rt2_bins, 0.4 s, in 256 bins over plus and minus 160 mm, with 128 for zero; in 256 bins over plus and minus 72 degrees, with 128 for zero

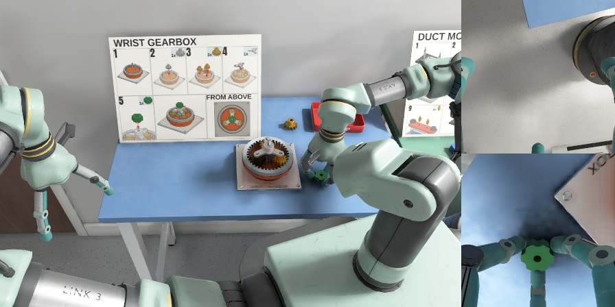R 404 -159 19, 0 0 -100, 100 -3 0, 34, tips 0 -26 147, 21 12 147, -22 12 146. L 398 445 177, 0 0 -100, 0 -100 0, 142, tips 0 82 147, 71 -41 147, -71 -41 147. Camera -145 262 803, 65 -20 -73, -31 -95 -1

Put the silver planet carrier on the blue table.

0 128 128 131 128 128 128 176 128 127 128 129 129 128 127 129 128 128 128 128 128 128 128 0 128 128 128 128 128 128 128 128 128
